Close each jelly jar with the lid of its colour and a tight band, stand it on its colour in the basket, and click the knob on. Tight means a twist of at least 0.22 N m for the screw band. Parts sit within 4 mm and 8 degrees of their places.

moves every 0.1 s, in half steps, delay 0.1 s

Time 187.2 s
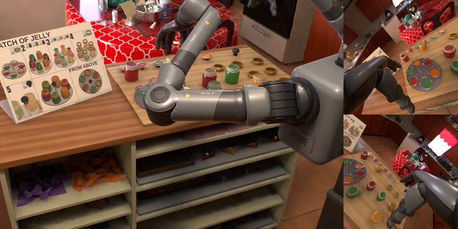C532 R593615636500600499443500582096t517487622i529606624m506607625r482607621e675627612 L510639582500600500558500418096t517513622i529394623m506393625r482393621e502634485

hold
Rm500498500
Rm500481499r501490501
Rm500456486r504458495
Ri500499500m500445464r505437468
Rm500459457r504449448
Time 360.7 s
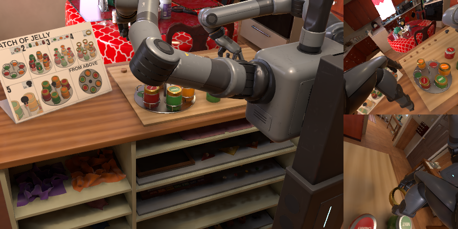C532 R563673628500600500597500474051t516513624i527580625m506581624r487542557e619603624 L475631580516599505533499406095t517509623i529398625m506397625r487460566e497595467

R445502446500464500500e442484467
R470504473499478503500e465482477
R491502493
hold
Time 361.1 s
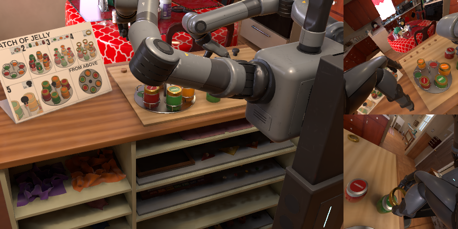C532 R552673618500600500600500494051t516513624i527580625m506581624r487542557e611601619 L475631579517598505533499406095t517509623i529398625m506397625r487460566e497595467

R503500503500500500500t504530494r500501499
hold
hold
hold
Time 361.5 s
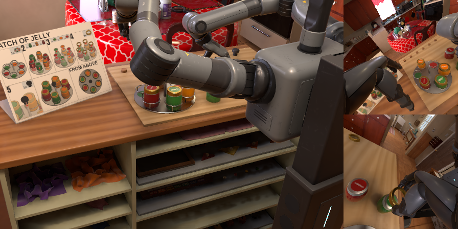C532 R553673618500600500600500495051t517513624i527580625m506580624r486543556e611601619 L475631580516599505533499406095t517509623i529398625m506397625r487460566e497595468

hold
hold
R504524499
R506548498
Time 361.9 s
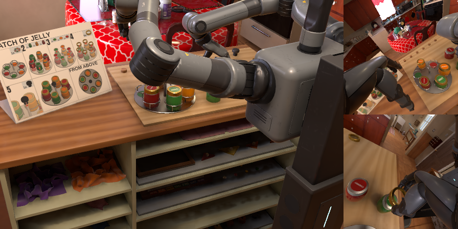C532 R553673618500600500600500495051t517513624i527580625m506580624r486543556e611601619 L475631580516599505533499406095t517509623i529398625m506397625r487460566e497595467

R504552499
R503540501
R502526499
R499514498
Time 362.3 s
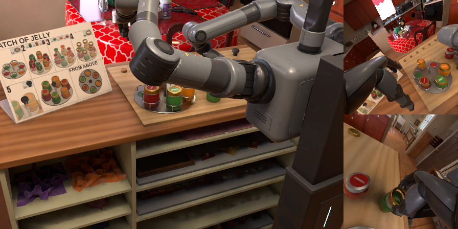C532 R553683618500600500600500494051t517513624i527580625m506580624r486543556e610606620 L475631580516598505533499406095t517509623i529398625m506397625r487460566e497595467

R500508500
hold
hold
hold
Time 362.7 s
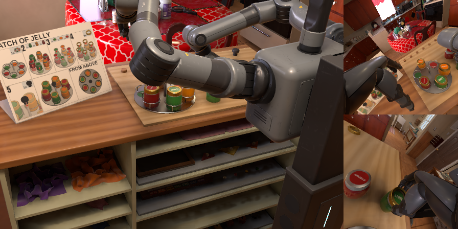C532 R553685618500600500600500495051t517513624i527580625m506580624r486543556e610608620 L475631580516598505533499406095t517509623i529398625m506397625r487460566e497595467

R500504500500516500500e499498498
R500510500500536500500
R500508500500562500500
R502506499499586503500t502530493e518508512
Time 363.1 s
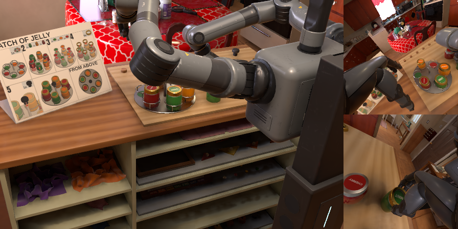C532 R553686618500600500595500468051t517513624i527580625m506580624r486543556e610609620 L475631579516598505533500406095t517509623i529398625m506397625r487460566e497595467

R501506502499600503500
R501506502498602501500e540502521
R500506500498602501500
R500506500500602500500e567490523
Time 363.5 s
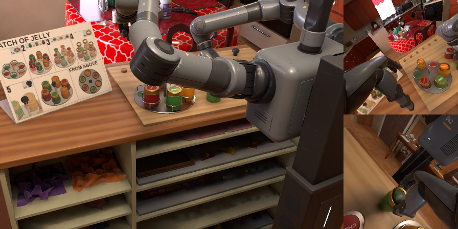C532 R554686618500600500548500412051t517513624i527580625m506580624r486543556e619609625 L475631579516598505533499406095t517509623i529398625m506397625r487460566e497595467

R501506502501602502500
R501506502499602503500
R501506502499602503500
R501506502501600502500
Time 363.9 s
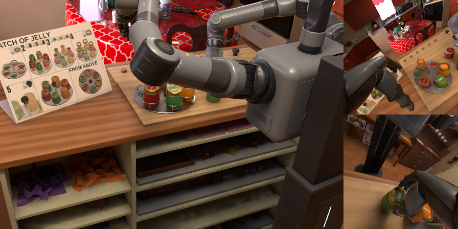C532 R554686618500600500482500402051t517513623i527580625m506580624r486543556e632606628 L475631579517598505533500406095t517509623i529398625m506397625r487460566e497595467

R501506502501602502500e571454494
R501504502501600502500e550432480
R498504501501594502500e517410466
R497504499499590503500
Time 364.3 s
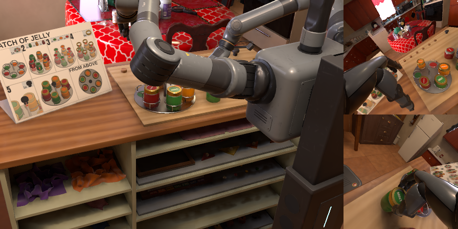C532 R553686618501600500415501447051t517513623i527580625m506580624r486543556e646591625 L476631579516598505533499406095t517509623i529398625m506397625r487460566e497595467

R498504494499586503500
R498504494498582501500
R501500502502570499500
R502500506504540500500
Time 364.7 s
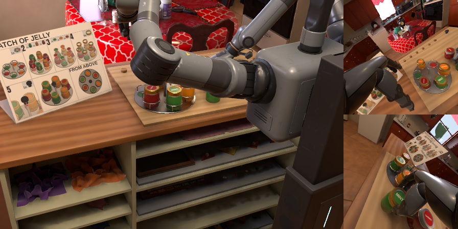C532 R553686617500600498400500499051t516513623i527580625m506580624r486543556e630569608 L476631580516599505533499406095t517509623i529398625m506397625r487460566e497595468

R502500506503514501500
hold
hold
hold
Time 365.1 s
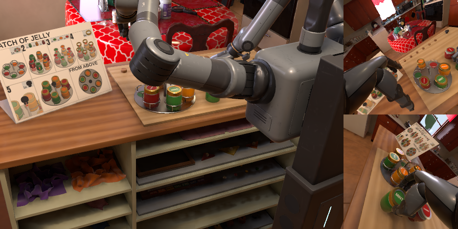C532 R553686618499600499401500511051t516513623i527580625m506580625r486543556e620564597 L475631580516599505533499406095t517509623i529398625m506397625r487460566e497595467

hold
hold
hold
R503498501500496500500 L506502504501500497500
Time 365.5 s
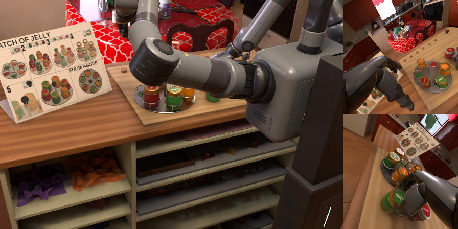C532 R553686618500600500401500511051t516513623i527580625m506580625r486543556e619564596 L475631580517598505533499406095t517509623i529398625m506397625r487460566e497595467

R505482502500478500500 L522508517504504488500
R507464506500458500500 L539516534508506477500
R510456515500448500500 L550520545510508475500
R521456533500446500500 L552520546506508476500
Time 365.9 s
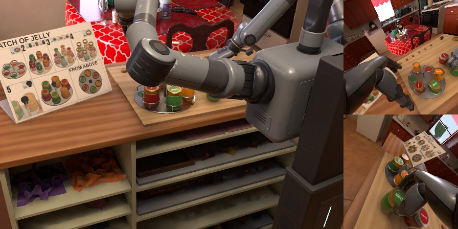C532 R554682618501600500401501489051t516513623i527580625m506580625r486543556e632567606 L481634584528596509530500405095t517509623i529398625m506397625r487460566e495596469

R529458542500448500500t504530494 L552520544505506479500
R529456540500446500500 L551522542507506478500
R530448540500430500500e527564526 L561528551507508474500
R538438548500412500500e495546521 L575534565508510467500
